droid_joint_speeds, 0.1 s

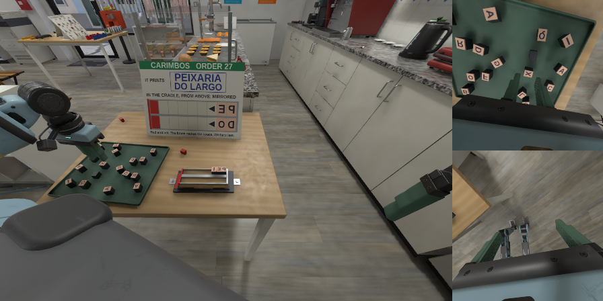R joints 138 52 -80 123 -68 104 -106, 400 -220 215, 0 0 -100, 0 -100 0, 110. L joints -23 77 62 110 84 -98 -156, 349 571 61, 0 1 -100, -28 96 0, 30. Torso joints 337. Base. Camera 211 33 439, 64 29 -71, 41 -91 0

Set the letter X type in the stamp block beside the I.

[0.00, 0.00, 0.00, 0.00, 0.00, 0.00, 0.00, 0.00, -0.04, -0.01, -0.13, -0.03, -0.06, 0.16, -0.03, 0.73, 0.000, 0.000, 0.000, 0.00]
